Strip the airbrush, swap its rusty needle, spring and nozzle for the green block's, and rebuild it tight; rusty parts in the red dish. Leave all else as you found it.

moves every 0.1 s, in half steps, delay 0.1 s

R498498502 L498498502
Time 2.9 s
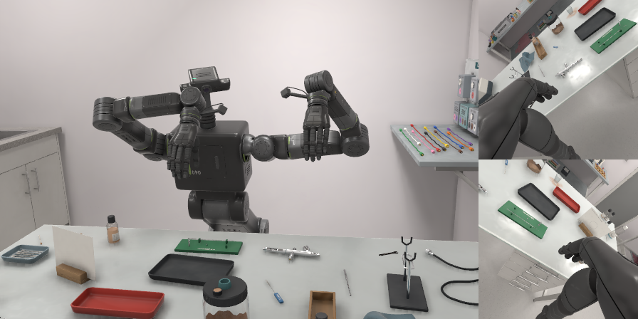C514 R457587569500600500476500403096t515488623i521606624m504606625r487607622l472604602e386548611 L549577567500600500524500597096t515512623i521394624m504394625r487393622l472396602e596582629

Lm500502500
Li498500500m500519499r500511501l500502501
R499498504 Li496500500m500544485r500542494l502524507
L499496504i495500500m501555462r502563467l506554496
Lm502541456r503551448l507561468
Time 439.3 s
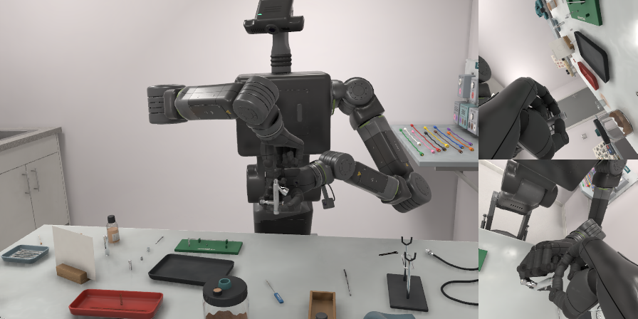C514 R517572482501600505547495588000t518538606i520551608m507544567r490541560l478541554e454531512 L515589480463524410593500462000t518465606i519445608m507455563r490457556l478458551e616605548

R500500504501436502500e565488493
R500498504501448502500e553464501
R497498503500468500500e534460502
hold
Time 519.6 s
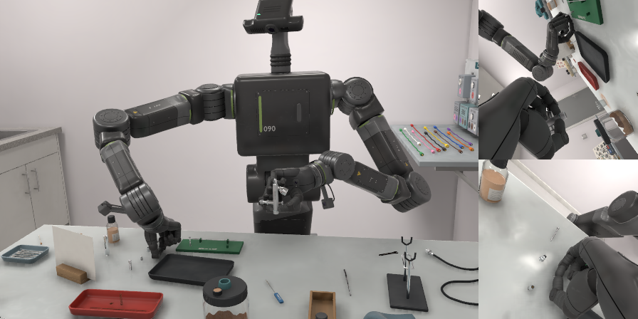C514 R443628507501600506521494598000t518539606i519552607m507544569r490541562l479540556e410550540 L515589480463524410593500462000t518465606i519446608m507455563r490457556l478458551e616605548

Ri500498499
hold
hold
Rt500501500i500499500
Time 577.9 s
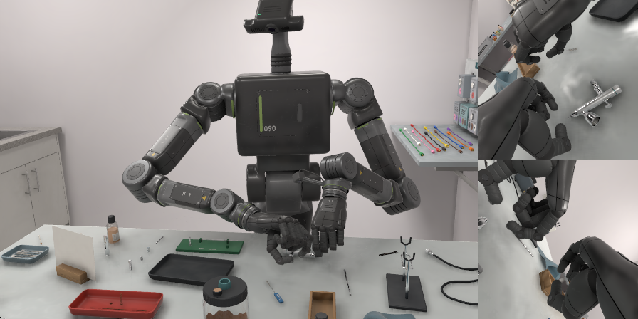C514 R526614465529568433582446480004t517533607i518561608m506544574r490540566l479539559e427588545 L545623490501600493543506590012t517472606i517433608m506457574r490460566l479460559e612611556

hold
hold
R495490502504502500500
R489478505511508500500
R480460509522516499500
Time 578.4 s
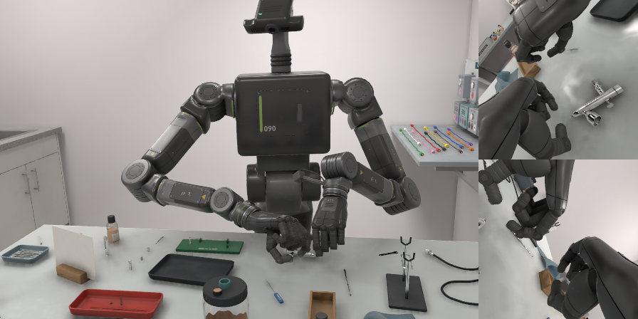C514 R525613465529570434581446478004t517533607i518561608m506544574r490540566l479539559e427588544 L545622490501600493543506590012t517472606i517433608m506457574r490460566l479460559e612610556

R473446514529524502500e481466487
R467432515537528503500 L497496503
R465430515540530502500 L492492506
R463428516540532502500 L483490510501500502500
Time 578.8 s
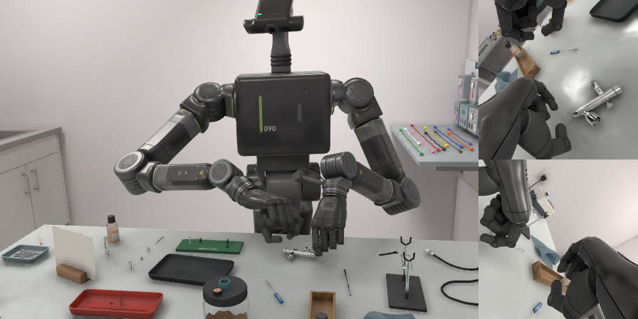C514 R519602468518583448576454453004t517533607i518561608m506544574r490540566l479539559e423581542 L544622490501600493543506590012t517472606i517433608m506457574r490460566l479460559e612611556

R461428515540532502500 L475490513502502505500
R461428515543532503500 L468492516506502508500
R463430514541530504500 L466494517509502511500
R465432515538530503500 L465498520510500513500
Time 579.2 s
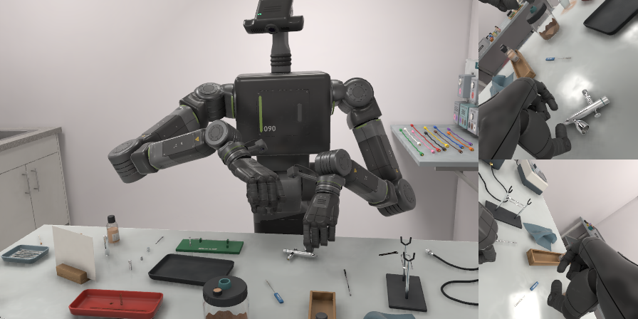C514 R510588472508596472562473426004t517533607i518561608m506544574r490540566l479539559e422571536 L538621493497600496544505590012t517472606i517433608m506457574r490460566l479460559e608611555

R469440514534526502500 L465500520511500515500
R476456511527520501500 L465500520511502515500
R485470507518514501500 L465498520511502515500
R493486503 L467500519510502513500
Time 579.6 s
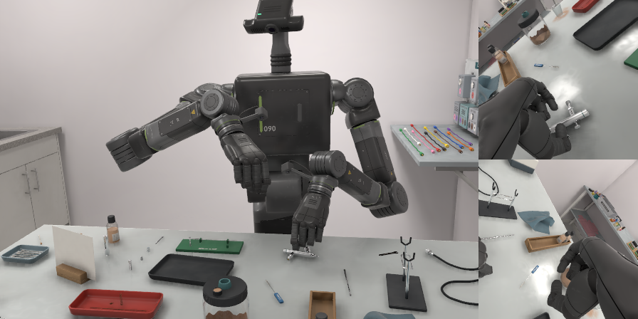C514 R504578475504600492549491413004t517533607i518561608m506544574r490540566l479539559e423562530 L530621497487599504544502590012t517472606i517433608m506457574r490460566l479460559e603613556

R498492501503502501500 L471500517508502514500
L477500512507502510500
L488498508505500506500
L495498504
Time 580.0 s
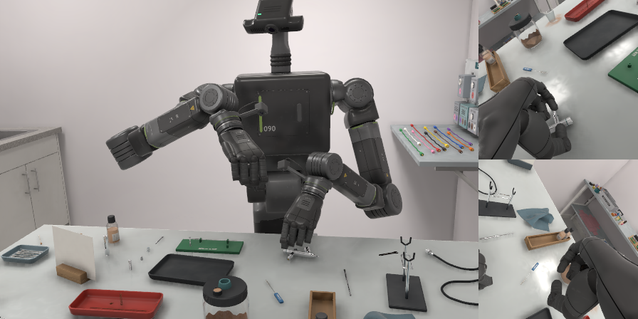C514 R503576475503600495547494412004t517533607i518561608m506544574r490540566l479539559e424560529 L524621500479597510545500589012t517472606i517433608m506457574r490460566l479460559e600615557

hold
hold
L501502502
L501506502
L502514504500502500500
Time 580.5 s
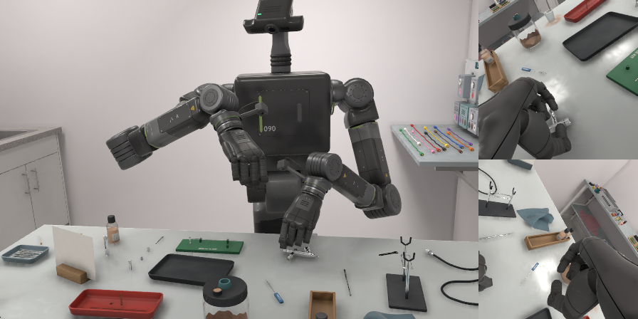C514 R503576475503600494547494412004t517533607i518561608m506544574r490540566l479539559e424560529 L524621500478597511545500589012t517472606i517433608m506457574r490460566l479460559e599615558

L503518503
L503522503500502500500
L503520501
L503518501
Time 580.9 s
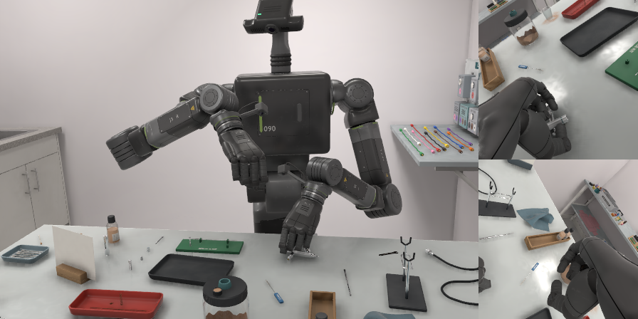C514 R503576475503600494547494412004t517533607i518561608m506544574r490540566l479539559e424560529 L524625501479597511546500589012t517472606i517433608m506457574r491460566l479460559e601615560

L503512501
L501506502
L501502502
hold
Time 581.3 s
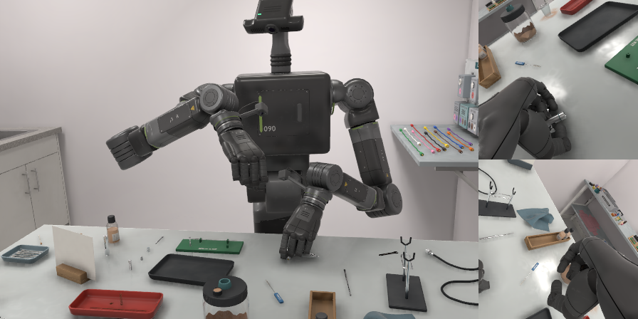C514 R503576475503600494547494412004t517533607i518561608m506544574r490540566l479539559e424560529 L524628501479597511546500589012t517472606i517433608m506457574r490460566l479460559e601616561

hold
hold
L503498501t500501500
Li500500499
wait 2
Li500500501
hold
Lt500495500i500504500
Li501505500
Li501505500
Li501505500
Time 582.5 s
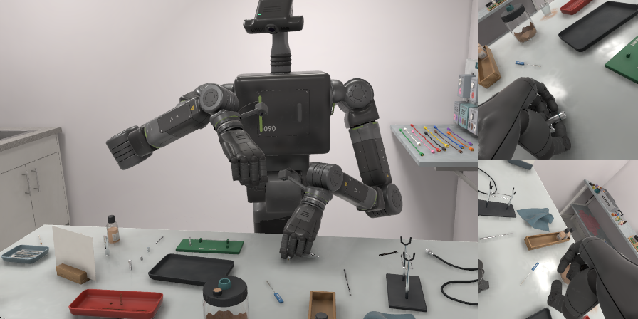C514 R503576475503600494547494412004t517533607i518561608m506544574r490540566l479539559e424560529 L524628501479597511546500589008t517470606i518436608m506457574r490460566l479460559e601616561

Lt500499500i500505500
Lt500498500i500505500
Lt500497500i500505500
Lt500496500i500501500
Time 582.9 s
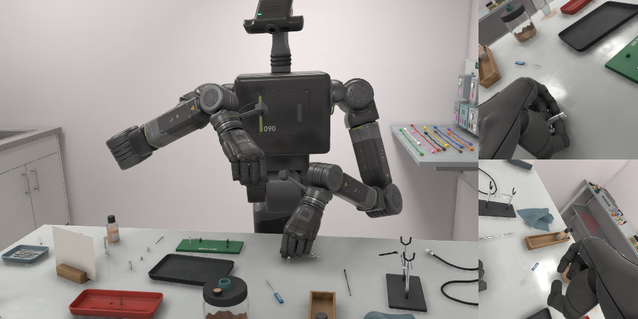C514 R503576475503600494547494412004t517533607i518561608m506544574r490540566l479539559e424560529 L524628501479597511546500589003t517467606i518442608m506457574r491460566l479460559e601616561

Lt501497498i501504497
Lt502489493i503512492m500500498r500499498l500500498
Lt502481488i504519487m500500497r500500497
Lt502480488i504519487m500500497l501500497
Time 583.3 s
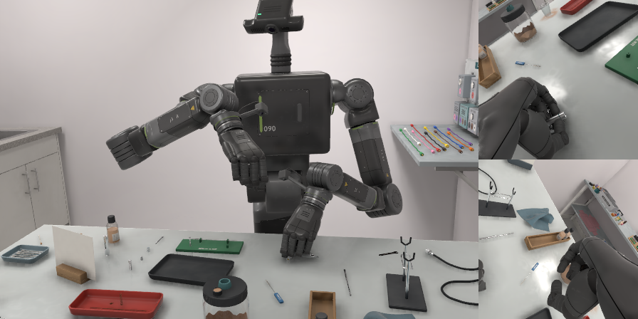C514 R503576475503600494547494412004t517533607i518561608m506544574r490540566l479539559e424560529 L524628501479597511546500589000t518465605i519444607m507457573r491459565l479460558e601616561

Lt502479488i504520487m500500497r499500497
Lm500500497r500500497l501499498
Lt502479487i504520486m500500497r500500497l500500498
Lm500500497r500500497l500500498
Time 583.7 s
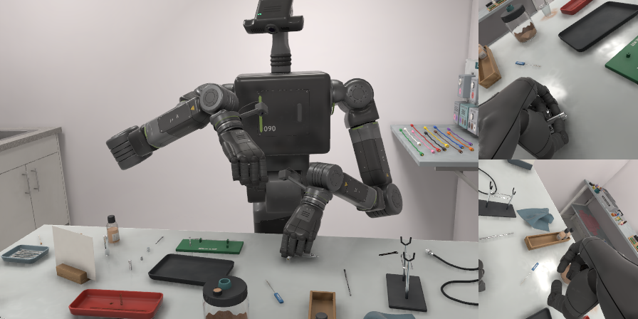C514 R503576475503600494547494412004t517533607i518561608m506544574r490540566l479539559e424560529 L524628501479597511546500589000t518464606i519445608m507456569r490460561l479460555e601616561

hold
R502498504t500498500i499502500 L501498502m500500497r500499497l500499498
R502494505500496500500 L501492502
R506486508500490500500 L501484502498502501500
R511474510500480500500 L500468500495506498500m500499498r499499499l500499498
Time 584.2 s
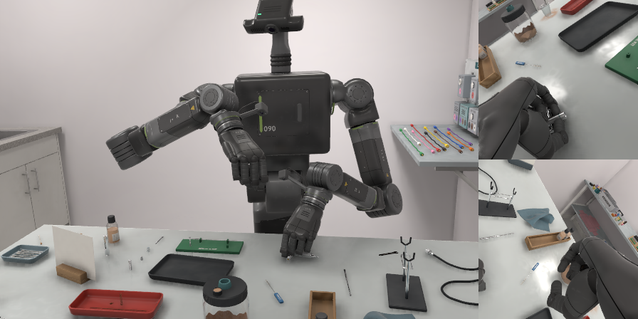C514 R503576476503600495548494412006t517532607i518562608m506544574r490540566l479539559e424560529 L524628501479597511546500589000t518464606i519445608m507456565r490459558l479459553e601616561

R515464515500472500500 L501452497488510497500
R517456519500466500500 L498438496474518492500
R518452521500464500500 L495428494460528485500m500499499r500498499
R520456520500464500500 L491426491447538480500
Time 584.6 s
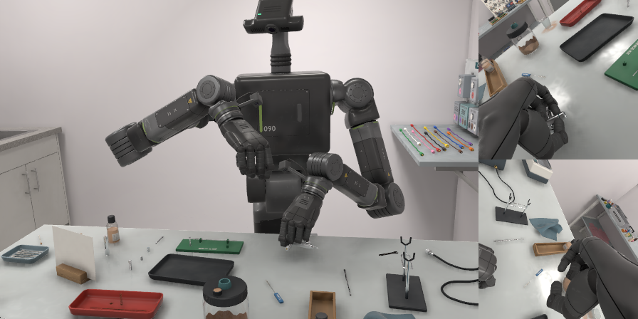C514 R506570478504600495563494423007t517531607i518563608m506544574r490540566l479539559e424557528 L524619500482598503553507585000t518464606i519445608m507455563r490458557l478458551e602614556

R519462518500464500500 L490430487440542479500
R521472513500466500500 L491434484437544477500
R521484508500470500500 L490442483440544479500
R521494504500472500500 L487448482437546477500
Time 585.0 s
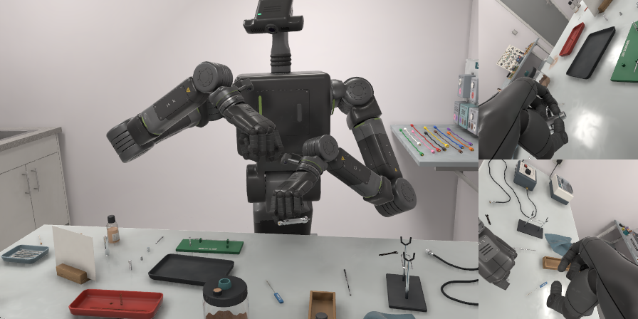C514 R509562481505600496581494441007t517531607i518563608m506544574r490540566l479539559e426554526 L522605495493594467576527559000t518464606i519445608m507455562r490457556l478458551e607608547

R521498502500474500500 L487458482438544479500
R521500502500474500500 L488464479438544479500
R521502502500474500500e517496488 L490470478439544477500
R516504502500478500500 L489476476437544477500
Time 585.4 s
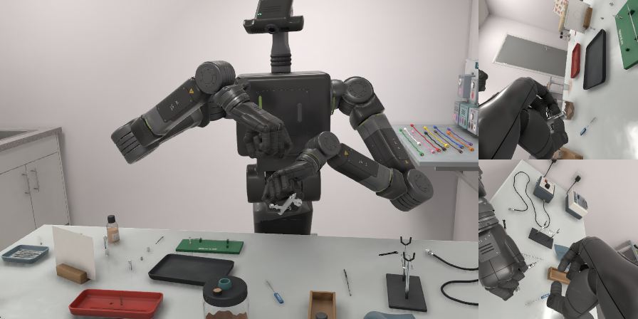C514 R514562482506600497591494458007t517531607i518563608m506544574r490540566l479539559e430555523 L520595489490572432594530518000t518464606i519445608m507455562r490457556l478458551e615600541

R514506502500484500500 L488484477438544479500
R508510503500490500500 L488490477443542480500
R503512503500494500500 L488492479448538482500
R501514502 L493494484461530487500
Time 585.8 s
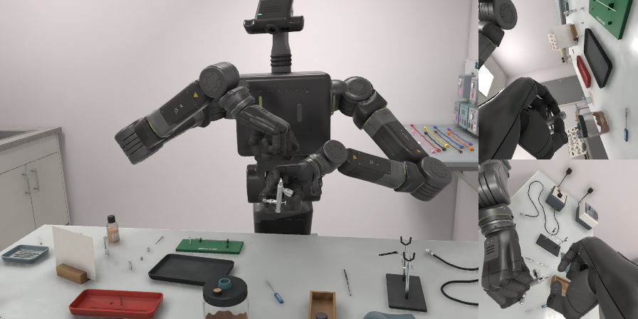C514 R516563482506600498595494470007t517531607i518563608m506544574r490540566l479539559e432555522 L516590483475540412597513478000t518464606i519445608m507455562r490457556l478458551e625591536

R501512502 L496496491474520492500
R499510503 L498498496
L498498501497502499500
R500502504
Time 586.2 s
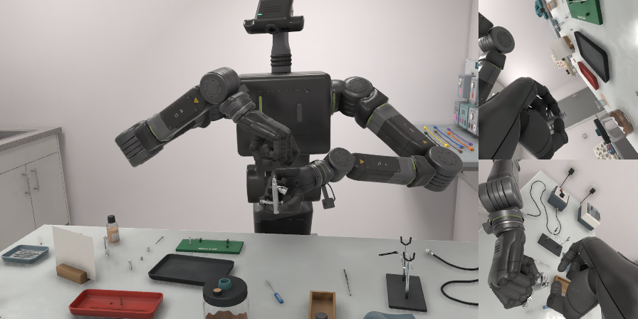C514 R517566481506600498595494471007t517531607i518563608m506544574r490540566l479539559e432556522 L515589481463524410593500462000t518464606i519445608m507455562r490457556l478458551e629584533

hold
R501498502 L501498502500500500500
hold
hold
R501498502500488500500t500502499i500498499
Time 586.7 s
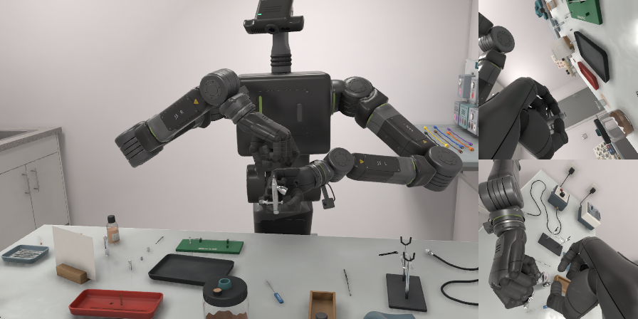C514 R517567482506600498595494471007t517531607i518563608m506544574r490540566l479539559e432557522 L515589480463524410593500462000t518464606i519445608m507455562r490457556l478458551e629584533

R499498503499470498500t500503499m500500498r500501498l500501498
R499500503499444498500t500502499m500500501r500501500l500501500
R499502503499422498500t500502499m500500498r500500498l500501499
R501500502498406496500t500499501i500500501m500500501r500500501l500500501
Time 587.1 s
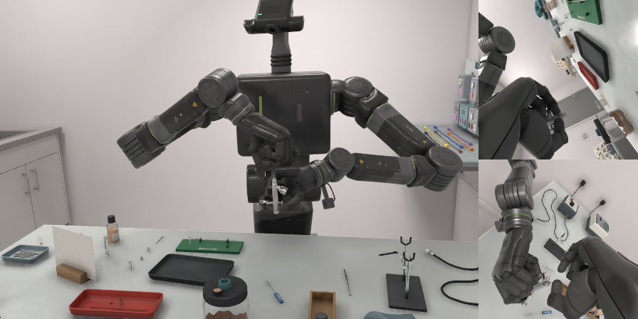C514 R516567482507600499599493491004t517533606i518561607m506544573r490541565l479539558e435557521 L515589480463524410593500462000t518464606i519445608m507455562r490457556l478458551e629584533

R501500502498396496500t500499501m500500501
R502500504498394496500e575454462
R501500506497396497500e564424467
R500500504497408497500e558418474
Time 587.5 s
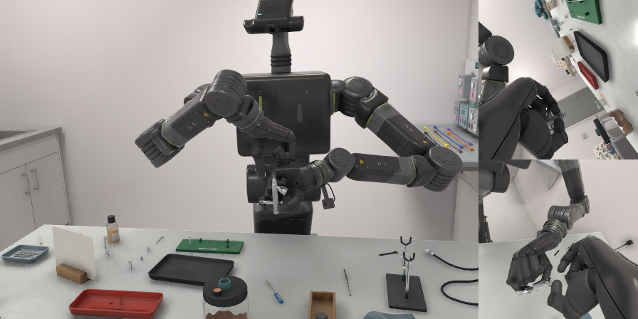C514 R516568482508600505581491558005t517533607i518562608m506543574r490540566l479539559e449553514 L515589480464524410593500462000t518464606i519445608m507455562r490457556l478458551e629584533

R500502504497424499500e554430483
R500504504497432499500e550426489 Le499500498
R500502504496434500500e549408496
R500502504496434500500e556394503
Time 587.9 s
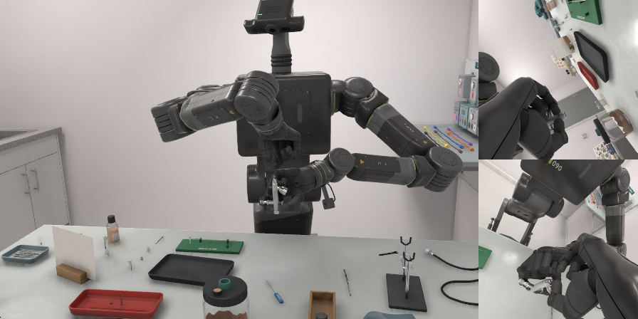C514 R517568483506600507534491593005t517533607i518562608m506543574r490540566l479539559e459537510 L515589480464524410593500462000t518464606i519445608m507455562r490457556l478458551e629584533

R498504505497438499500e561402510
R497504503498452501500e552430514
R496500502498468501500e539458509
R496500502500484500500
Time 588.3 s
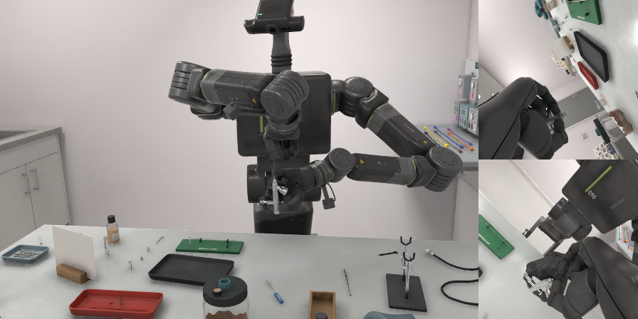C514 R517569483503600507493493600005t517533607i518562608m506543574r490540566l479539559e470518512 L515589480463524410593500462000t518464606i519445608m507455562r490457556l478458551e629584533

hold
hold
hold
hold
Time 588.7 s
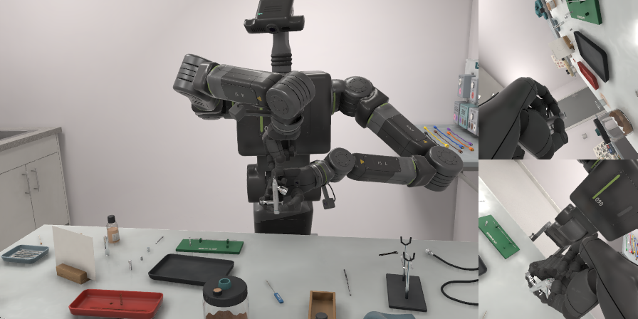C514 R516569483503600508486493599005t517533607i518562608m506543574r490540566l479539559e473516512 L515589480463524410593500462000t518464606i519445608m507455562r490457556l478458551e629584533

hold
R497498503
hold
R497498503
hold
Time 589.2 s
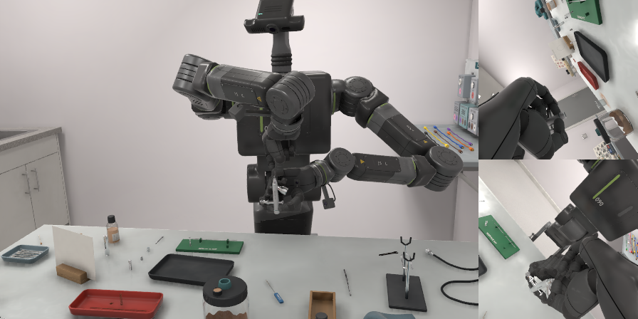C514 R516569483503600507486493599005t517533607i518562608m506543574r490540566l479539559e472516512 L515589480463524410593500462000t518464606i519445608m507455562r490457556l478458551e629584533

hold
R499500503
R499502503 Lt504480487i505520484
R499506503
R500508504498500501500
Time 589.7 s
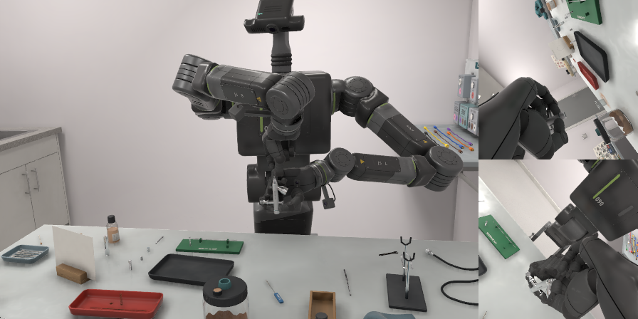C514 R516570483503600507486493599005t517533607i518562608m506543574r490540566l479539559e472517512 L515589480463524410593500462000t518464606i519445608m507455562r490457556l478458551e629584533

R502506504
R499504503
hold
hold
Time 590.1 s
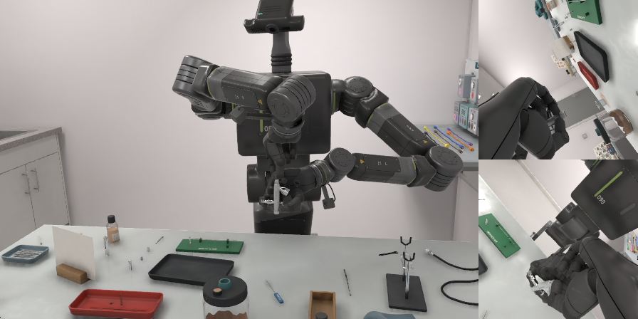C514 R517571483502600507486494599005t517533607i518562608m506543574r490540566l479539559e472517512 L515589480463524410593500462000t519464606i519445608m507455562r490457556l478458551e629584533

hold
R504498500501500508500t500505500i500495500e530490504
R511498500501500513500e551484506
R511496500502500510500i501495500e541488508
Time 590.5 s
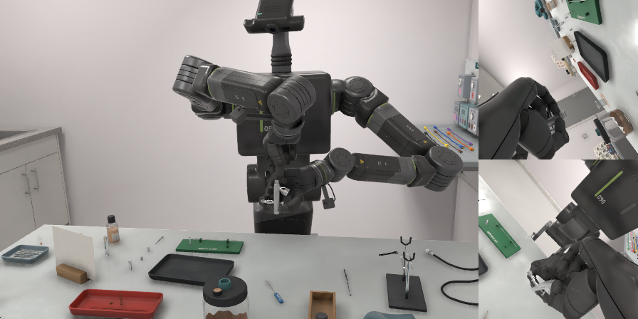C514 R516572483501600507486493599004t517533607i518561608m506543574r490540566l479539559e474517512 L515589480463524410593500462000t519464606i519445608m507455562r490457556l478458551e629584533

Ri501494500
R497498503500502500500
R495500502498504501500t500501500i500495500
R496498502498508501500t500502500i500497499e492508497
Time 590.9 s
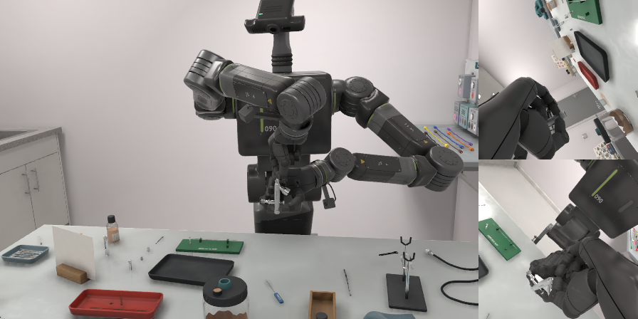C514 R518572483496600508487491599000t517538607i519554609m506543574r490540566l479539559e479515513 L515589480463524410593500462000t519464606i519445608m507455562r490457556l478458551e629584533

R499498503500510500500t500504500e489516494
R499498503500520500500t500500499e478516495 L499498503
R499498503500534500500t501502498i501496498m500500499r500500499
R498500501498552501500m500500497r500500497l500500498e449512499
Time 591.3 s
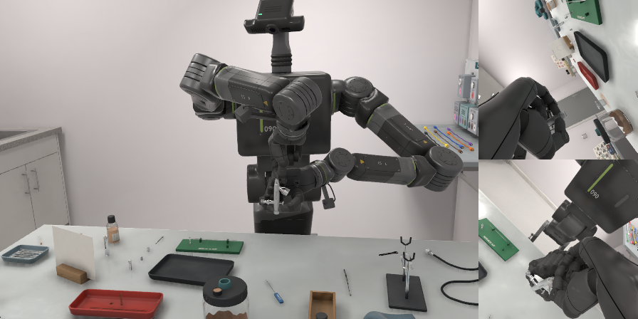C514 R518572483496600508496492600000t517539607i519552608m506543574r490540566l479539559e476517512 L515589480463524410593500462000t519464606i519445608m507455562r490457556l478458551e629584533

R498500501497564499500e429524497
R496498500497572499500m500500497r500500497l501500497e414534499
R496496500498574501500m500500497r500500497
R498498501498574501500m500500497l500501498e418518512
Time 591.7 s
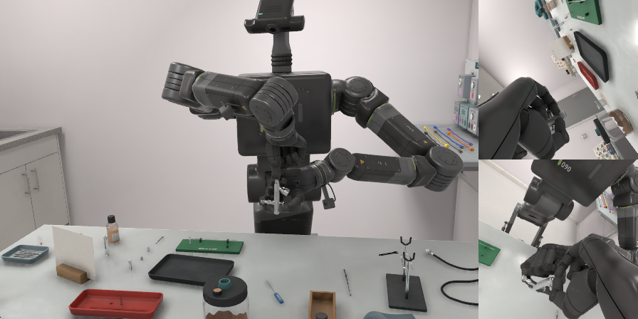C514 R518572482499600507538493592000t517538606i520551608m506543571r490540563l479540557e463521512 L515589480463524410593500462000t519464606i519445608m507455562r490457556l478458551e629584533

R498496501496574502500m500500497r500501498l500501498
R498498501498572501500
R498498501498572501500
R498498501498572501500
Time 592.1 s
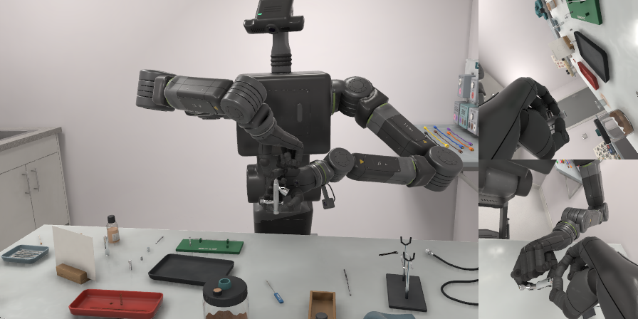C514 R518572482501600506579495561000t518538606i520550608m507544568r490541560l479541554e446522515 L515589480463524410593500462000t519464606i519445608m507455562r490457556l478458551e629584533

R496498502496572500500 Lt501480488
R496498502496572500500e447466539
R498498501498574501500
R498498501498572501500
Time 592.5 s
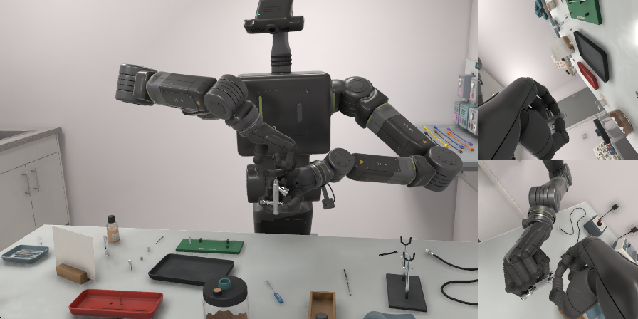C514 R517572481503600502599497513000t518538606i520550608m507544567r490541560l479541554e433518523 L515589480463524410593500462000t519464606i519445608m507455562r490457556l478458551e629584533

R498498501498572501500e488430538
R499498503498572501500
R502498504496574502500
R502500504496574502500e586364550
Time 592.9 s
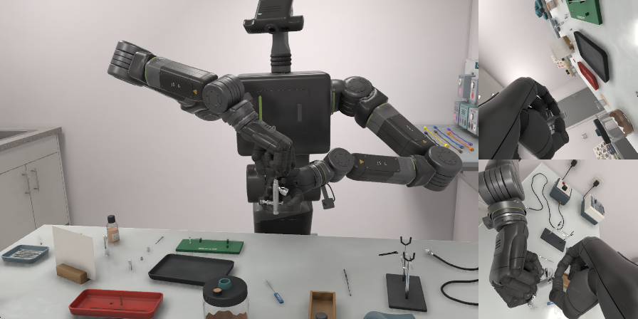C514 R517572481502600500593498463000t518538606i520550608m507543567r490541560l479541554e431504531 L515589480464524410593500462000t519464606i519445608m507455562r490457556l478458551e629584533

R502498504498570501500
R497498503498560501500e621392551
R496498502498550501500e582440531
R496500502500544500500e546474515
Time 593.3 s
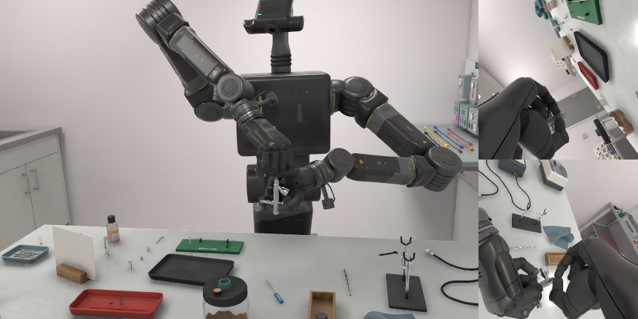C514 R516572481501600497565497424000t518538606i520550608m507543567r490541560l479541554e451478541 L515589481463524410593500462000t519464606i519445608m507455562r490457556l478458551e629584533

R496500500500548500500e527492501
R496500502498560501500e510508487
R499498503496570502500e506518473
R502498504496574502500e511526465
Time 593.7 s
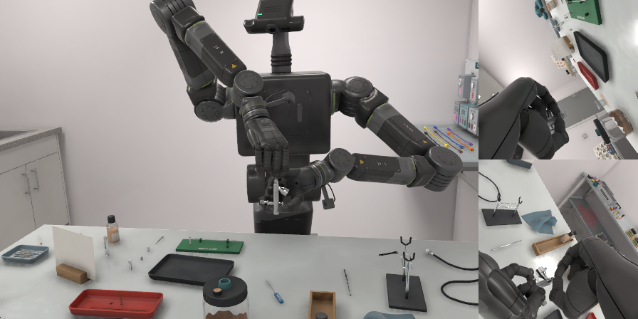C514 R516572481499600497534497406000t518538606i520550608m507543567r490541560l479541554e457475542 L515589480463524410593500462000t519464606i519445608m507455562r490457556l478458551e629584533

R502498504498574501500e519530459
R500500504498574501500e524536456
R500500504498568501500e525540454
R501500506498556501500e520542456
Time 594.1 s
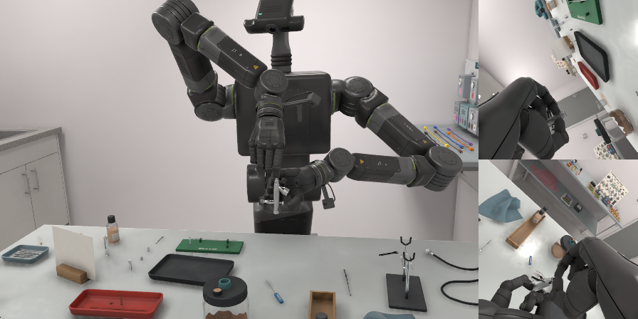C514 R516571482496600496483495402000t518538606i520550608m507544567r490541560l479541554e460481534 L515589480463524410593500462000t519464606i519445608m507455562r490457556l478458551e629584533

R500498504500540500500e511534466
R498500505500520500500
R499500503500506500500
Rt501504499
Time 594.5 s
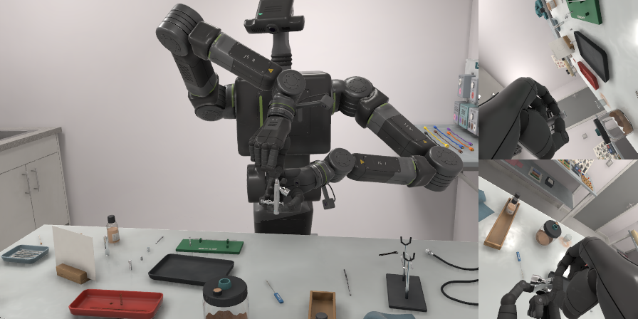C514 R516572482495600496455494411000t518538606i520550608m507544567r490541560l479541554e463488528 L515589480463524410593500462000t519464606i519445608m507455562r490457556l478458551e629584533

R499498503
Rt501503499i500498499
R499500503500498500500t500501499i500499499e491508495
R497500503500494500500t500499500i500500499e483516492
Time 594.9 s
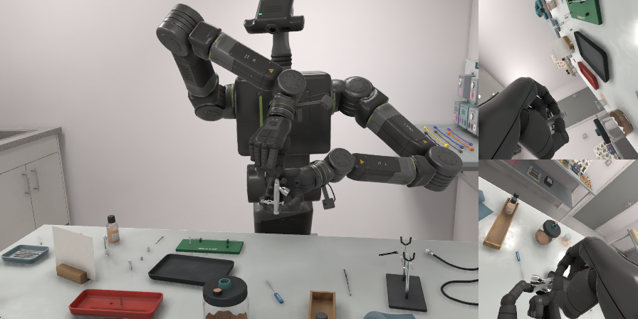C514 R516571482495600496454494411000t518539606i520551608m507543567r490541560l479541554e463487528 L515589480463524410593500462000t519464606i519445608m507455562r490457556l478458551e629584533

R497500503500482500500t500498500i500501500e465522491
R496498502501468497500t500497500i500502501
R498498501501446497500t500496500i500503501
R497498499502426499500t500494500i499507501m500500501r500500501l500500501
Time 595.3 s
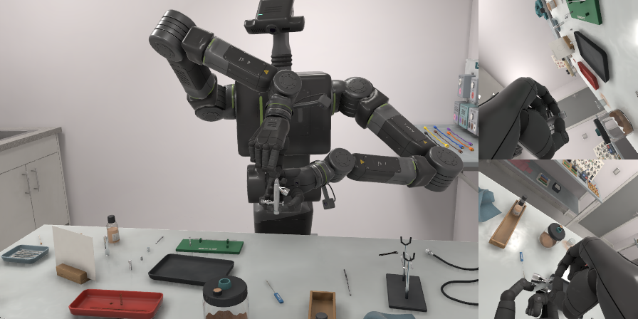C514 R516572482496600496466495406000t518537606i519551608m507543567r490541560l479541554e457491527 L515589480463524410593500462000t519464606i519445608m507455562r490457556l478458551e629584533

R498498501502408499500t500494501i499510500m500500504r500500502l500499502e403528519
R500498500503400497500t500497500m500500505r500499504l500498503
R500498500501406497500t500501500i499504499m500500505r500499504l501498503e418536521
R499498498501418497500t500501500
